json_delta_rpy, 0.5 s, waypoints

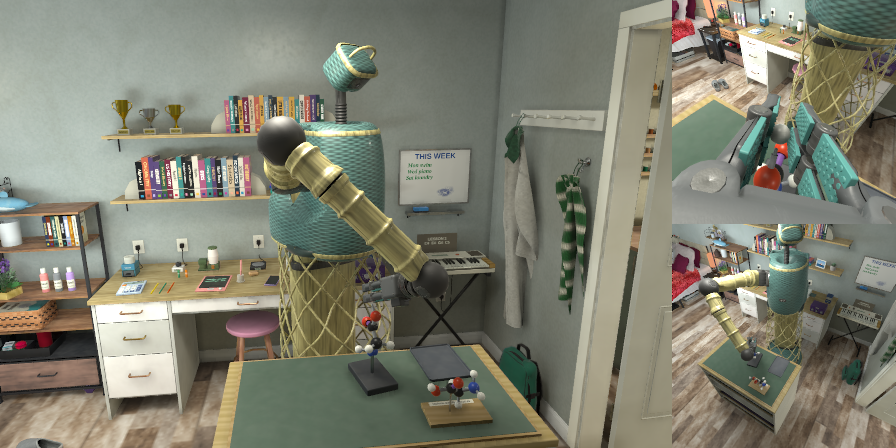R 555 -177 268, -89 -14 -43, -6 98 -20, 20. Camera 1572 -811 769, -86 44 -25, 46 89 -1

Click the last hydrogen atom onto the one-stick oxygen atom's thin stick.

{"arm": {"position": {"x": 8.9, "y": -0.7, "z": -8.8}, "rotation": {"roll": 0.0, "pitch": -0.5, "yaw": 0.0}, "grip": 0.00}}
